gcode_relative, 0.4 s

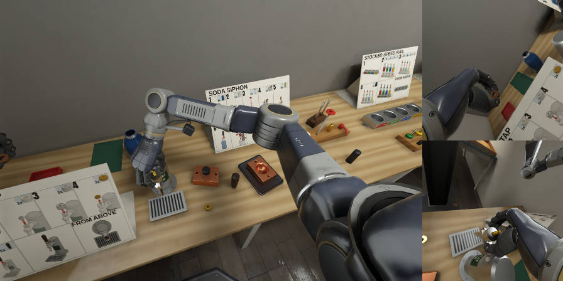R 450 53 211, 0 0 -100, -71 71 0, 40, tips 15 19 124, 24 74 125, 7 74 125, -10 41 66, -21 39 60. L 493 363 378, 32 12 -94, -89 39 -25, 14, tips 15 -30 124, 24 -60 125, 6 -60 125, -10 -43 56, -22 -42 51. Base. Head -17 49. Camera 109 -22 726, 63 -20 -75, -30 -95 0

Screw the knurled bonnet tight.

T1 G91 G1 X-0.7 Y0.0 Z1.2 A0.4 B0.1 C18.0 S27.5
T1 M100 (thumb) 0.2 -0.3 0.1
T1 M100 (index) -0.9 -7.8 0.1
T1 M100 (middle) 0.0 -7.1 0.0
T2 G91 G1 X0.3 Y0.5 Z-0.3 A0.0 B0.0 C0.0 S0.2
